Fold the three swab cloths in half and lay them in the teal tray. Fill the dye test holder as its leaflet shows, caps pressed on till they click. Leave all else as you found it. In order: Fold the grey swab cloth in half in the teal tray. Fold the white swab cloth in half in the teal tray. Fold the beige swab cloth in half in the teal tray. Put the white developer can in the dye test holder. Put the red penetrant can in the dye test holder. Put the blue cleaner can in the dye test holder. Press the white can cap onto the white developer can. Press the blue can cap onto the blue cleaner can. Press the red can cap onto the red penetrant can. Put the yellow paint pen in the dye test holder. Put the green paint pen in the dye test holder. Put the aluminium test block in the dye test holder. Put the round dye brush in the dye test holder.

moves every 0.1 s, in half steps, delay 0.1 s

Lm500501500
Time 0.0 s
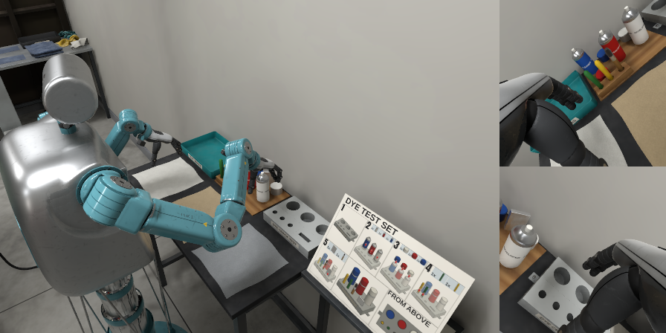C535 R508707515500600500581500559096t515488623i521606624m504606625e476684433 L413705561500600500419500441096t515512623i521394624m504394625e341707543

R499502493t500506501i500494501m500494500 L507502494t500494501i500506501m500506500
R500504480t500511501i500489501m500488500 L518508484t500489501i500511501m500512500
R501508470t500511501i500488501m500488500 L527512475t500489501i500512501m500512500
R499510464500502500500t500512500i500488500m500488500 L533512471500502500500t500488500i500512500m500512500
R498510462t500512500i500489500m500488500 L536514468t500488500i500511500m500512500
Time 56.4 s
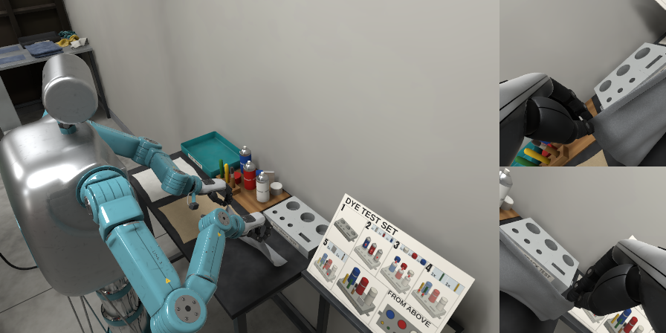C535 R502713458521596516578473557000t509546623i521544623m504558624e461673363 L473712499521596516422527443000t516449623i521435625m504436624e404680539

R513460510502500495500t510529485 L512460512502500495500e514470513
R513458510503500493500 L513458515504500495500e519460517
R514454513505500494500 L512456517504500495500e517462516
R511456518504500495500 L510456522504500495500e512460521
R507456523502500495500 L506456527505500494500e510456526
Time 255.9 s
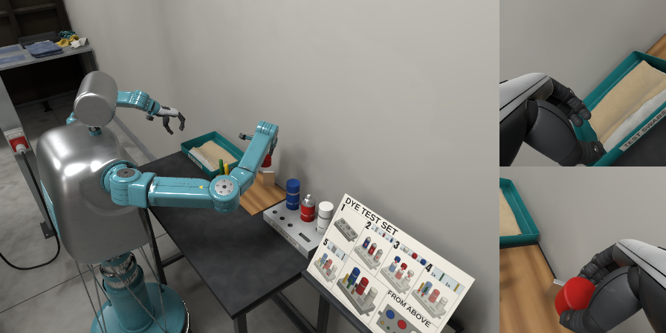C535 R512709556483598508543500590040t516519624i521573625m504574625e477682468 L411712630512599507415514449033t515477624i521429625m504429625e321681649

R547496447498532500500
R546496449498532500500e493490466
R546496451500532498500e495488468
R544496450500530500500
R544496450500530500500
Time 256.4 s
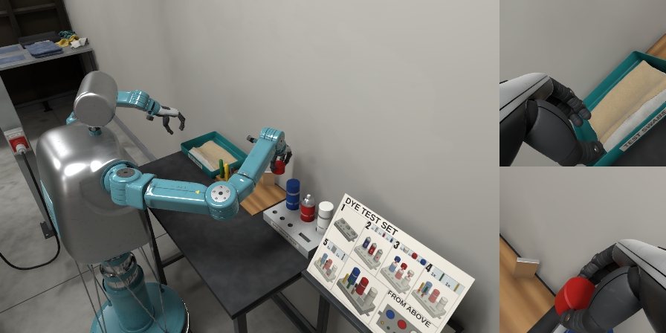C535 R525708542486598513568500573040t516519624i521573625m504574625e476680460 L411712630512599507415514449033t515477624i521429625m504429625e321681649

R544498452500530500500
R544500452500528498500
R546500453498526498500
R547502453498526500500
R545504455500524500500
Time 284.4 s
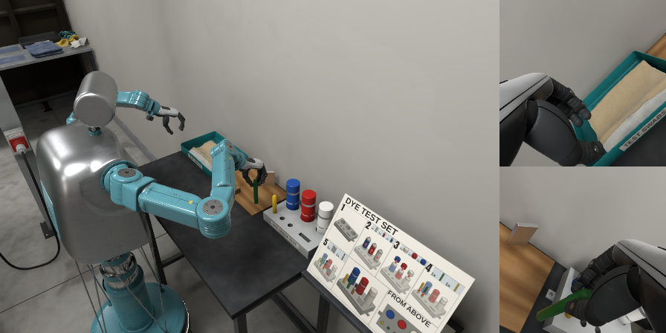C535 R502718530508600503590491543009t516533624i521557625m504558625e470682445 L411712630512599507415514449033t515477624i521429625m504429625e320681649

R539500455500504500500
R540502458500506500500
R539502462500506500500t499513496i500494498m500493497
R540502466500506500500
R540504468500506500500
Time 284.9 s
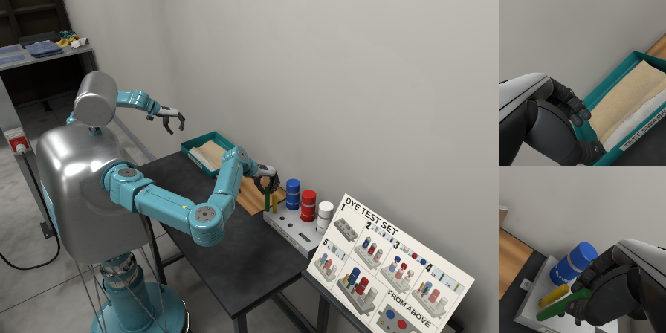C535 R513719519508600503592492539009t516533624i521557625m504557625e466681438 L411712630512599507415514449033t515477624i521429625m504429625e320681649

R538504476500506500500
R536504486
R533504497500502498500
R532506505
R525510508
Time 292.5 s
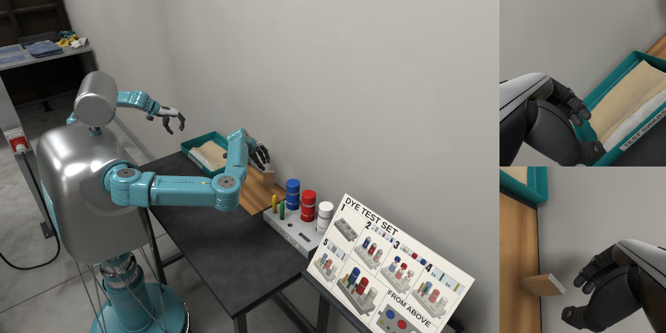C535 R509725574543590495520496598030t515524625i521569626m504570625e477686481 L411712630512599507415514449033t515477624i521429625m504429625e321681649

R500536535497482493500
R507546522499486494500
R510554510501492496500
R509552506500496498500
R505546503500498500500
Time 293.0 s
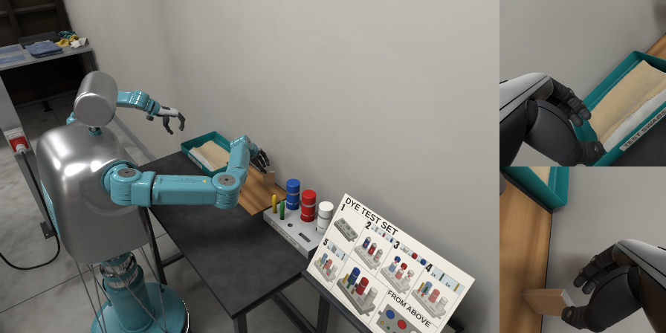C535 R511737580547588498509497600030t515524625i521569626m504570625e476690486 L411712630512599507415514449033t515477624i521429625m504429625e320681649

R504538501
R502524498
hold
hold
hold
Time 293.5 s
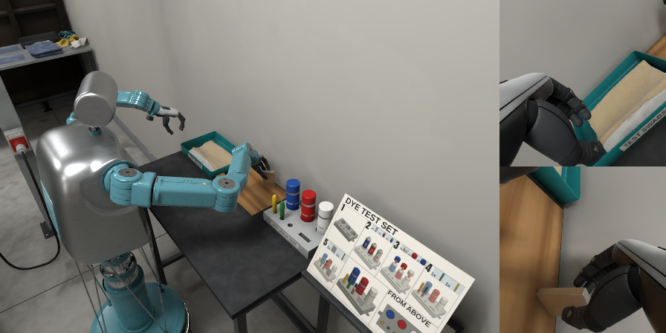C535 R511743580547588499508497600030t515524625i521569626m504570625e475693486 L410712630512599507415514449033t515477624i521429625m504429625e320681649

Rt500506500i500494500m500495500
hold
Rt500506500i500494500m500495500
Rt500505500i500494500m500495500
Rt500505500i500494500m500495500
Rt500505500i500494500m500495500
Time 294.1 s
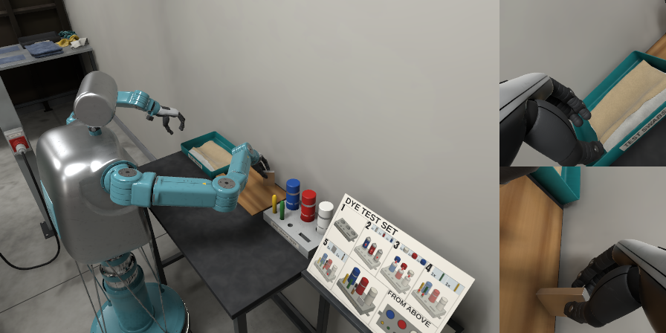C535 R511743580547588499508497600014t516532625i521560626m504562626e475693486 L411712630512599507415514449033t515477624i521429625m504429625e320681649

Rt500505500i500493500m500494500
Rt499500500i500498500m500494500
Ri500499499m500494500
Rt500509498i499493498m500499499
Rt502520493i499487495m500497497
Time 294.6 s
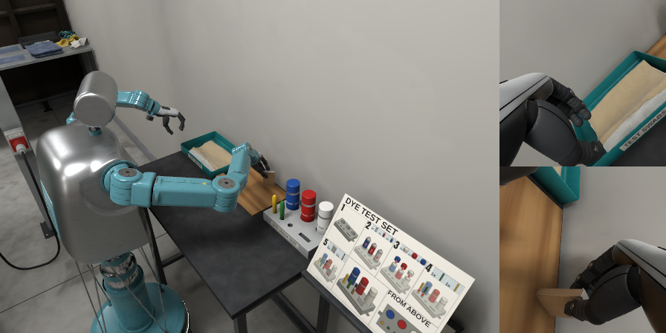C535 R511743580547588499508497600009t515532625i521556626m504556626e475693486 L410712630512599507415514449033t515477624i521429625m504429625e320681649

Rt503529489i499482493m500494496
Rt503529488i499481492m501492496
hold
Rt503528488
Rt505528488i491485493m500490495
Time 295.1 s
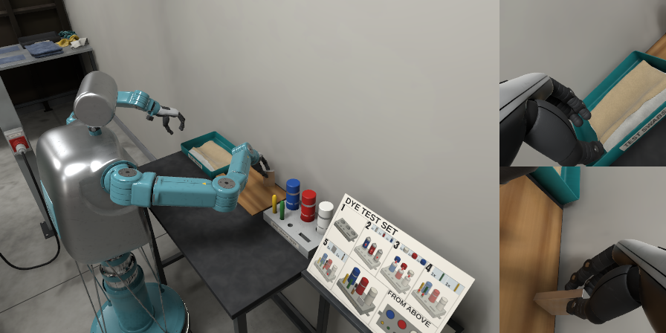C535 R511743580547588499508497600006t513534625i528551625m505559626e475693486 L411712630512599507415514449033t515477624i521429625m504429625e320681649

Rt507528488
R500498500
R502494500t510527489
R500490500i504481492m500493497
R500488500
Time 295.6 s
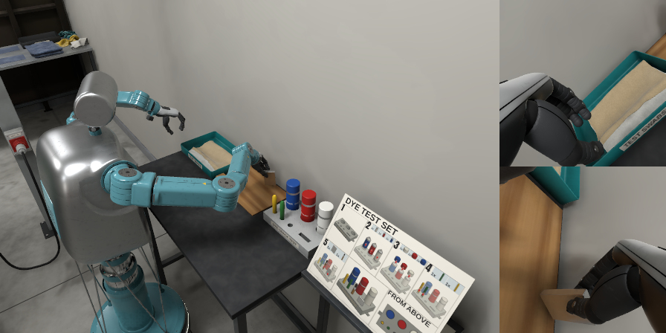C535 R511742580547588498508497600006t516535625i519556626m504555624e476693486 L411712630512599507415514449033t515477624i521429625m504429625e320681649

R500490502t504528488i501480491m500495498
hold
R500498500t501528488m501492496
hold
hold
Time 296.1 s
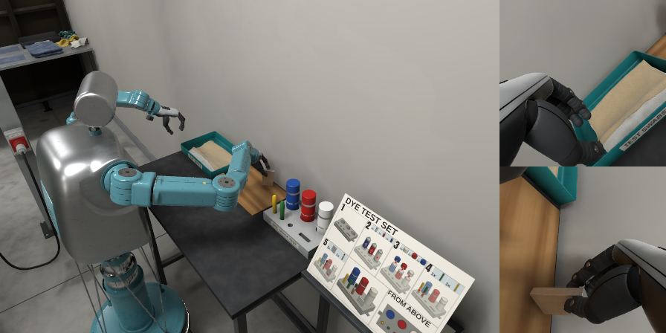C535 R511741580547588499508497600006t517534625i527554626m505558625e476692486 L411712630512599507415514449033t515477624i521429625m504429625e320681649

R496502499503500497500
R493504496504500491500
R491506494505500487500
R491506494507500487500t504528488m500491496
R491506496507500487500
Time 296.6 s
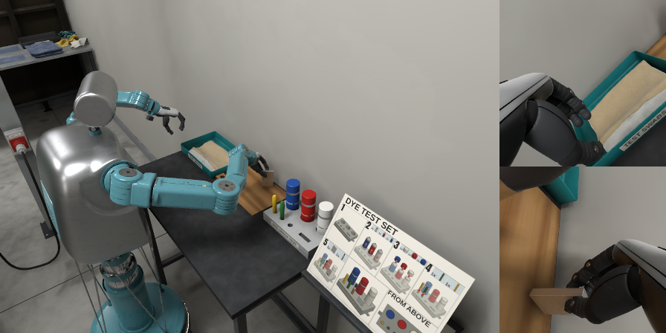C535 R510742579554584502508492599006t517534625i527554626m505558625e475695483 L411712630512599507415514449033t515477624i521429625m504429625e320681649

R493504496505500489500
Ri493481491
R498500500500500498500
R500500500
Ri498481491
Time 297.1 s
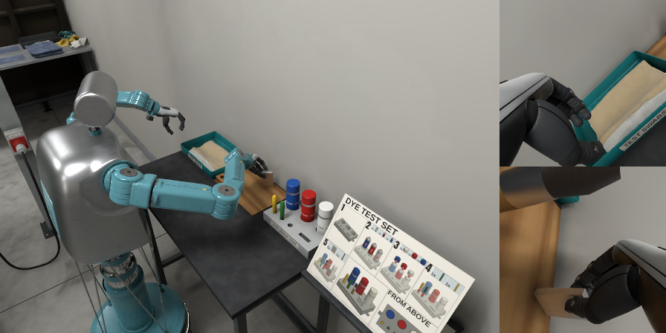C535 R509742579558581504508490599006t517535625i520556626m505556625e475697481 L411712630512599507415514449033t515477624i521429625m504429625e320681649

Rt503522492i500485494m500495498
Rt501508498i499495498m500499499
Rt499500500i498500500m500501500
Rt500499500i499501500m500501500
Rt500498500i499501500m500502500
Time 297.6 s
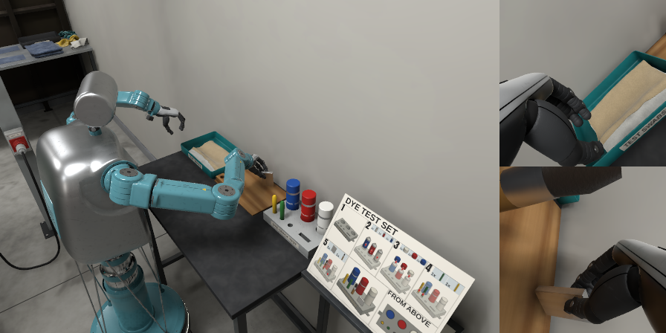C535 R509742579558581504508490599010t517533625i521557627m505557625e475697481 L411712630512599507415514449033t515477624i521429625m504429625e320681649

Rt500498500i499502500m500502500
Rt500495499i499507499m500506500
Rt499492499i500511499m500510500
Rt499495499i501509499m500508500
Ri501505500
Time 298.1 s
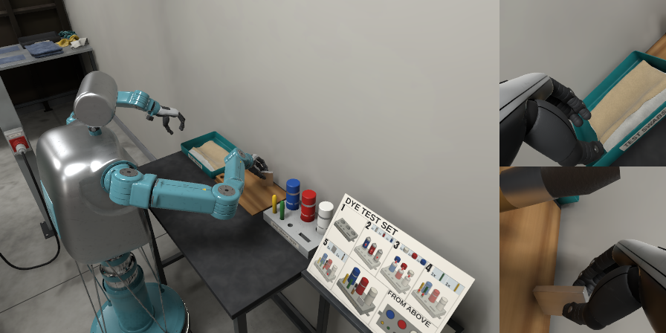C535 R509742579558581504508490599026t516526624i520567625m505566625e475697481 L411712630512599507415514449033t515477624i521429625m504429625e320681649

Rt499500500
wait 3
R504502501500502502500
R508502502499504504500
R510502502497506505500
R510504502497506505500
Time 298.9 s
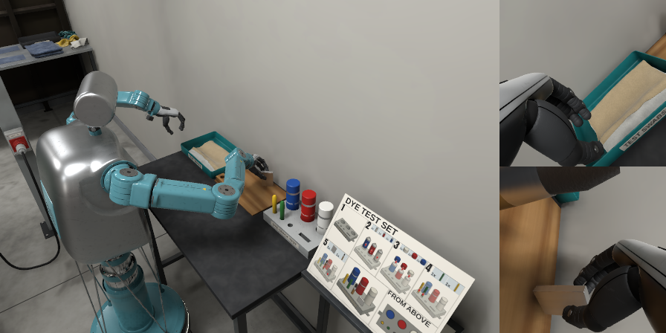C535 R510743579557582502510491599027t515525624i521568626m505568625e475696483 L411712630512599507415514449033t515477624i521429625m504429625e320681649

R512504503497506505500
R510502502497504505500
hold
R500502500500502500500
hold
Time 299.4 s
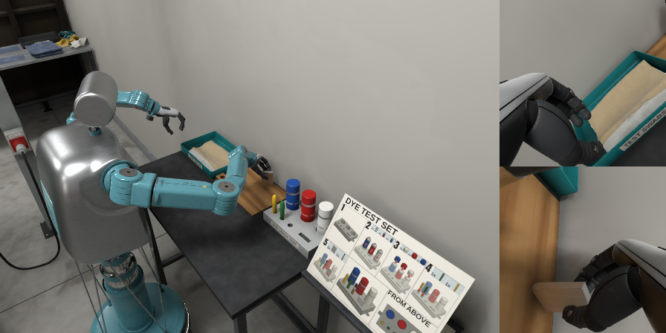C535 R512743579553585498514494599027t515525624i521568626m505568625e475696485 L411712630512599507415514449033t515477624i521429625m504429625e320681649

hold
Rt500503500i500496500m499498500
Rt500505500i500494500m499496500
Rt500505500i500494500m500496500
Rt500505500i500494500m500495500
Rt500504500i500494500m500495500
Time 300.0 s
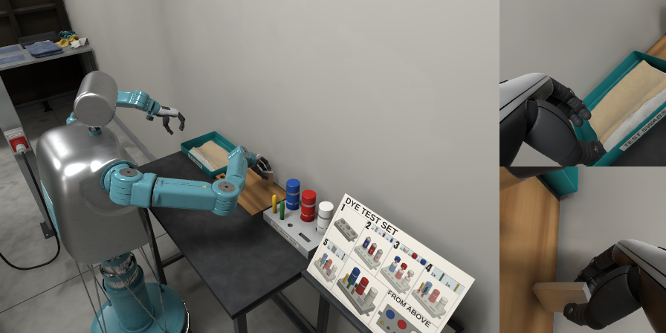C535 R512743579554584498514493599018t515530624i521563626m504564625e475696485 L411712630512599507415514449033t515477624i521429625m504429625e320681649

Rt500504500i500494500m500495500
Rt500504500i500493499m500495500
Rt499500500i500493499m500495500
Rt500499500i500499499m500495500
Rt500506499i500497499m500500499
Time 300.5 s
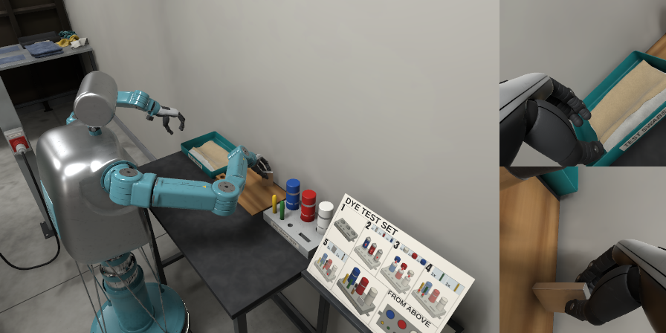C535 R512743579554584498514493599009t515532625i521555626m504557625e475696485 L410712630512599507415514449033t515477624i521429625m504429625e320681649

Rt501514496i500494498m500500499
Rt502520493i499490496m500498498
Ri499488495m501495497
Rt502517494i499487495m501493497
Ri499487495
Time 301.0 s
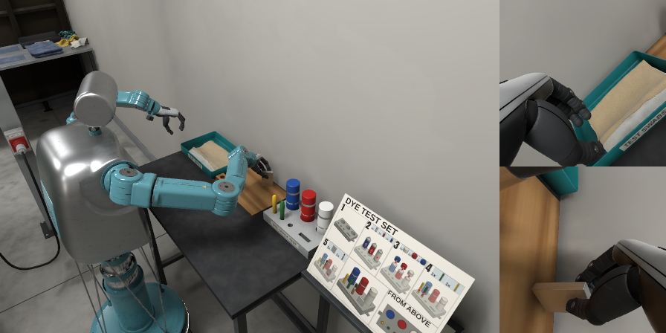C535 R512744579554584498514493599007t515535624i521556626m504558625e475696485 L411712630512599507415514449033t515477624i521429625m504429625e320681649

Rm500494498
hold
hold
R500496500
R502494500e502488500
R502488500
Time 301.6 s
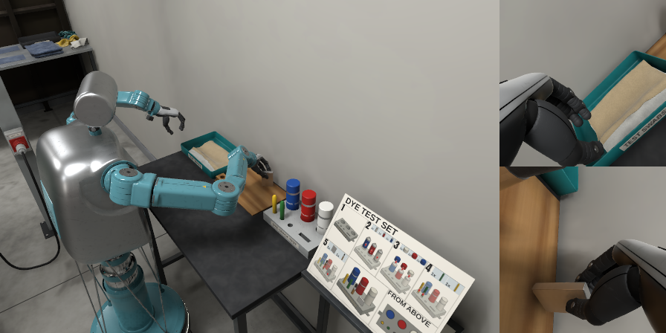C535 R512743579554584498514493599007t515534624i521556626m504557625e475695485 L411712630512599507415514449033t515477624i521429625m504429625e320681649

R500486500
hold
R500496500
hold
hold
R498488500
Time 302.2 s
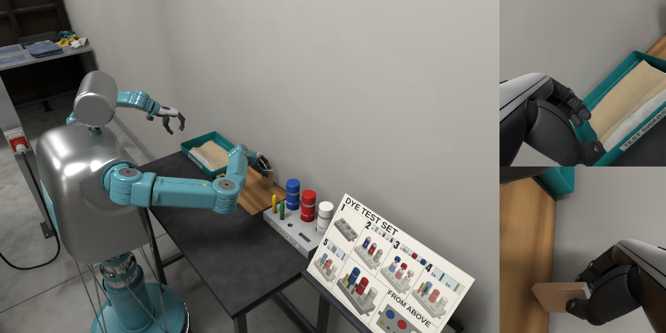C535 R512741579554584498514493599007t515534624i521556626m504557625e475694485 L411712630512599507415514449033t515477624i521429625m504429625e320681649

R498476500
R498470498
R499470496
R498470491500504500500
R495472485500506500500
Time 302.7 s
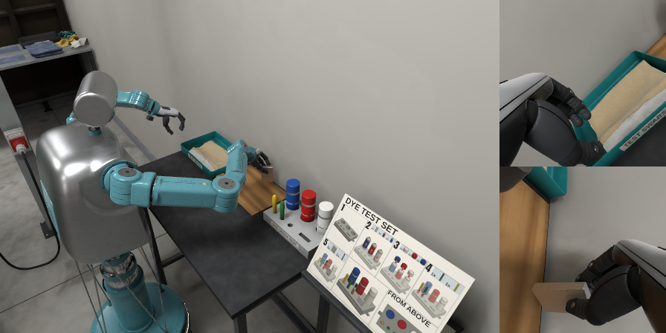C535 R512735579554584498515493599007t515534624i521556626m504557625e476691484 L411712630512599507415514449033t515477624i521429625m504429625e320681649

R495474476500508500500
R494476470500510500500
R493478466500512500500
R494478462500514500500
R493478459500516502500
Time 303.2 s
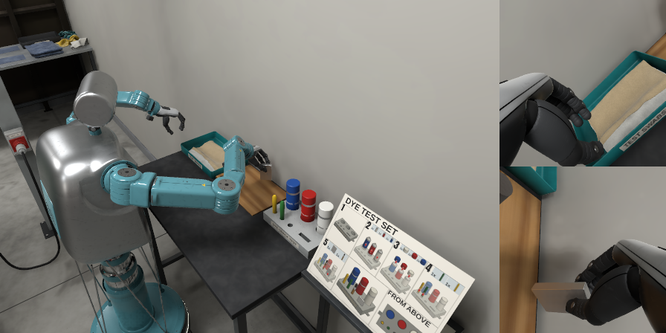C535 R510729571553584493523493597007t515534624i521556626m504557625e477689478 L411712630512599507415514449033t515477624i521429625m504429625e320681649

R493480457500516502500
R492484455498516500500
R490486455498518500500
R490490453500520500500
R489494450500520500500
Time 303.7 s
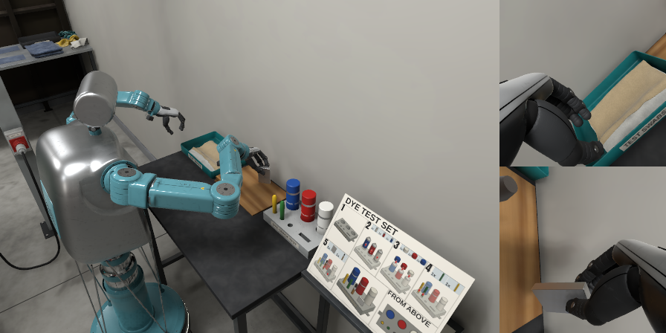C535 R508724559551584485538493592007t515534624i521556626m504557625e477687470 L411712630512599507415514449033t515477624i521429625m504429625e320681649

R489494448500522500500e498492471
R490494446500522500500e498490473
R488494446498522500500
R488494446498522500500
R490492444500522500500
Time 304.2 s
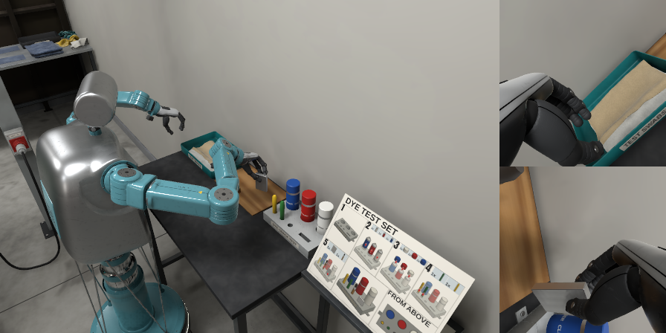C535 R505722544548584475556493583007t515534624i521556626m504557625e476686462 L411712630512599507415514449033t515477624i521429625m504429625e320681649

R492494445500522502500
R498496446500520502500
R506496446500518500500
R516498446500516500500t503517494m500494497
R523498446500514500500
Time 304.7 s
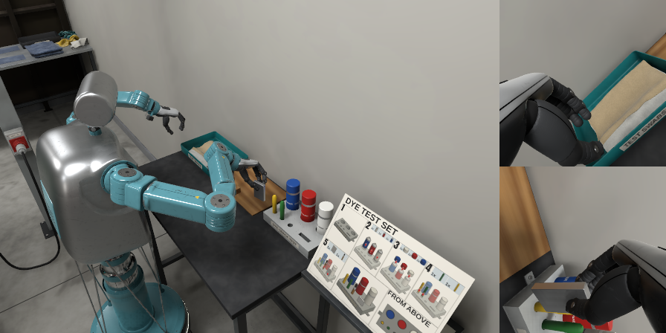C535 R504721529542585467570493571007t515534624i521556626m504557625e473685453 L411712630512599507415514449033t515477624i521429625m504429625e320681649

R525498446500514500500
R525500446500514500500
R526500448500512500500
R528500451500510498500
R531502454500508498500
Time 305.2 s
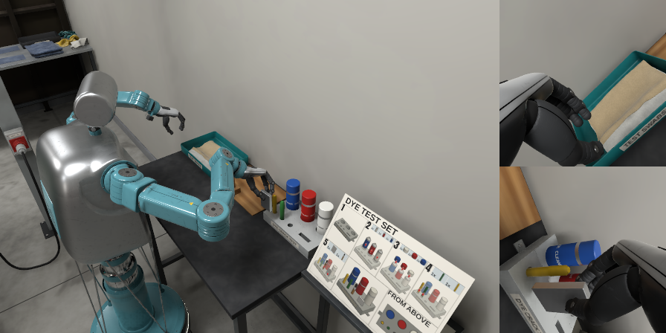C535 R511721514538585463578492562007t516534624i521556626m504557625e469684443 L411712630512599507415514449033t515477624i521429625m504429625e320681649

R536504457500506500500
R538506459500504500500
R537506461500504500500e487488477
R537504463498504500500
R537502463500504500500
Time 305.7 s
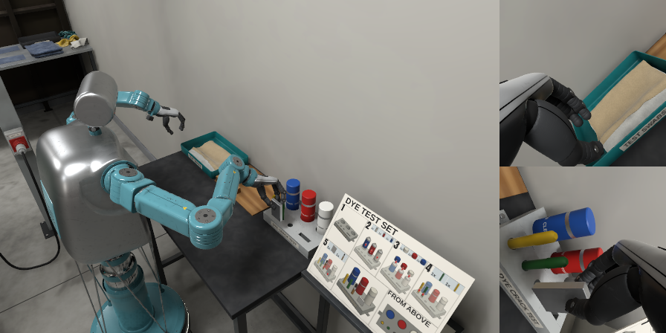C535 R520723503536585461581492558007t516534624i521556626m504557625e465681436 L411712630512599507415514449033t515477624i521429625m504429625e320681649

R537504465
R536506467500502498500
R537508472
R538508478500502500500
R538510484
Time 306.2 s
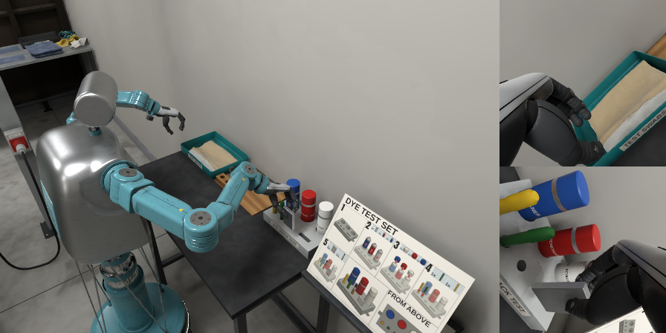C535 R530724494535585460582492556007t516534624i521556626m504557625e463681433 L411712630512599507415514449033t515477624i521429625m504429625e320681649

R538510488
R533512489
R529514490
R524518495
R519520498
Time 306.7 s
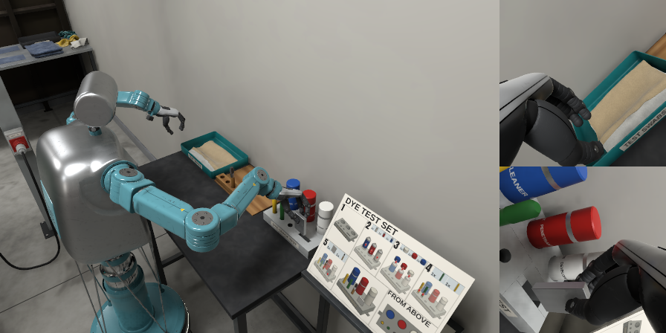C535 R540728491535585460583492555007t516534624i521556626m504557625e464682435 L411712630512599507415514449033t515477624i521429625m504429625e320681649

R512522501
R507522504
R503514503
hold
hold
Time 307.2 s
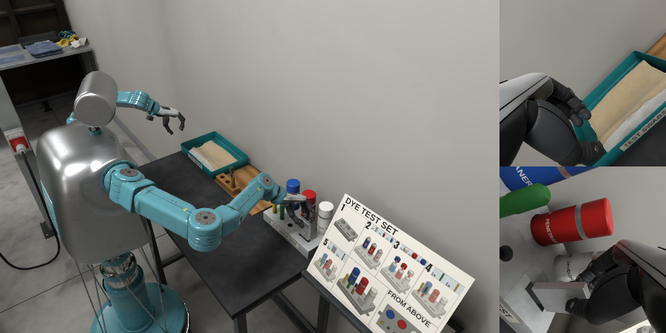C535 R542733491535585460583492556007t516534624i521556626m504557625e465684437 L411712630512599507415514449033t515477624i521429625m504429625e320681649

hold
R500500500
R500502500500498502500
R502504500
R502504500500498502500
R502504500
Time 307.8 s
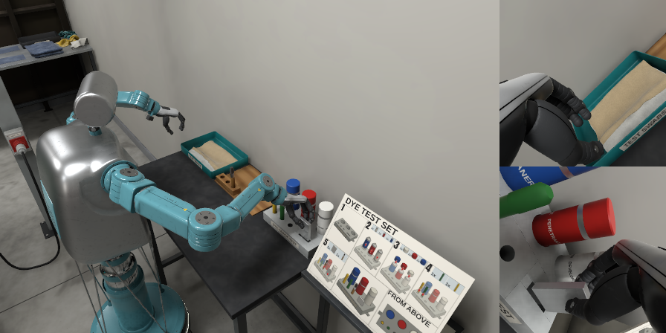C535 R542734491535585460582493557007t516534624i521556626m504557625e465684437 L411712630512599507415514449033t515477624i521429625m504429625e320681649

R500504500498498502500
R500502500
R500500500500500500500
hold
Rt501517495
hold
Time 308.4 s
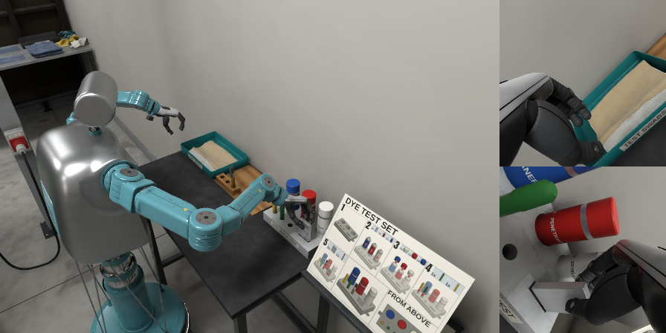C535 R543734491534585460582494557007t516534624i521556626m504557625e465684437 L411712630512599507415514449033t515477624i521429625m504429625e320681649

R500502500
R500504500
R500508500
R500510502
R500514502
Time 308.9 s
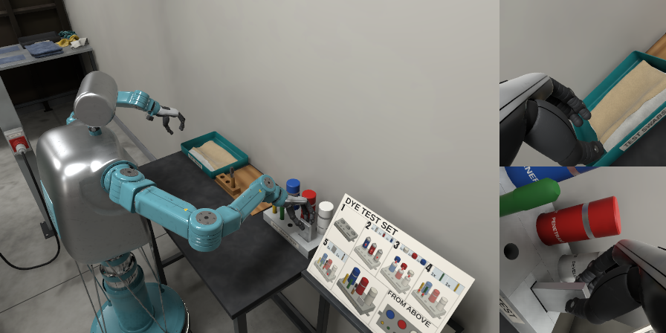C535 R543736491534585460582494557007t516534625i521556626m504557625e466685437 L411712630512599507415514449033t515477624i521429625m504429625e320681649

R500516500
R500520498
R498520498
R500518500
R500516500
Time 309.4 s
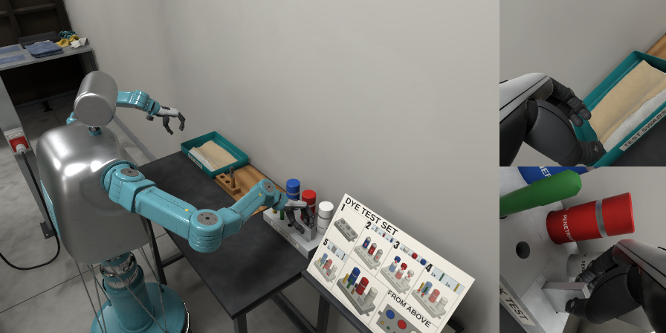C535 R542741491534585460582494557007t516534625i521556626m504557625e466686438 L411712630512599507415514449033t515477624i521429625m504429625e320681649

R500514500
R500510500
R500506500
hold
R500500502
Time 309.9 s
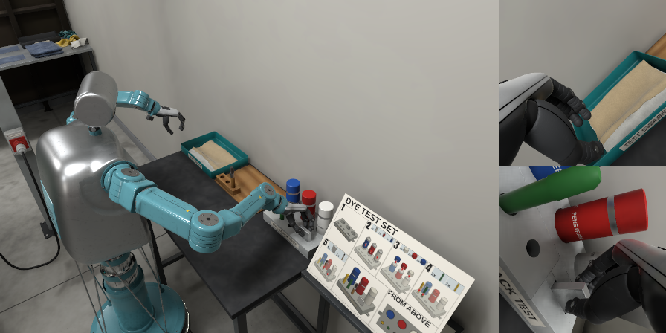C535 R543744491534585460582494557007t516534625i521556626m504557625e466687438 L411712630512599507415514449033t515477624i521429625m504429625e320681649

R500500502
hold
hold
Rt501509498i499493498m500497499
Rt499500500i500499500m500499500
Rt500499500i500501500m500501500
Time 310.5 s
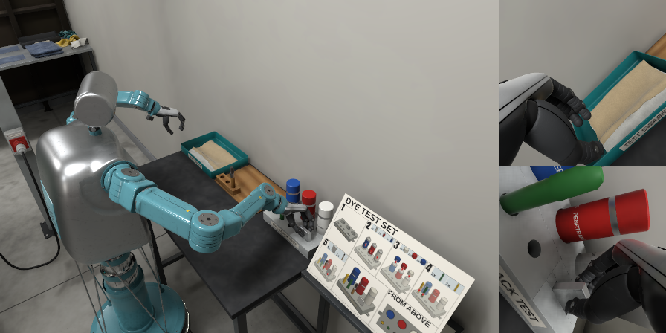C535 R543744491534585460582494557008t515533625i521556626m504557625e466687438 L411712630512599507415514449033t515477624i521429625m504429625e320681649

Rt500499500i500502500m500502500
Rt500499499i500502499m500503499
Rt500498500i500503500m500503500
Rt500495499i500507499m500506500
Rt500497500i500506500
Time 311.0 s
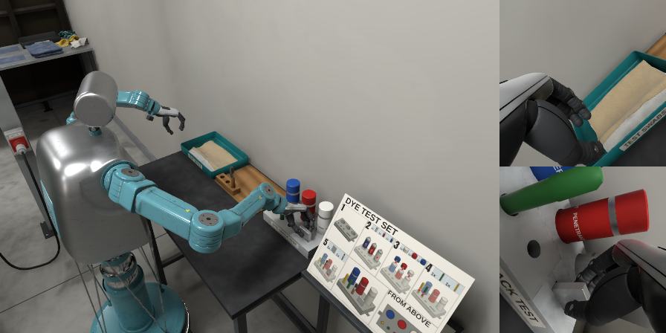C535 R543744491534585460582494557016t515530625i521560626m504561625e466687438 L411712630512599507415514449033t515477624i521429625m504429625e320681649

hold
hold
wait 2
R498484500
R498468500
R494458499502500500500
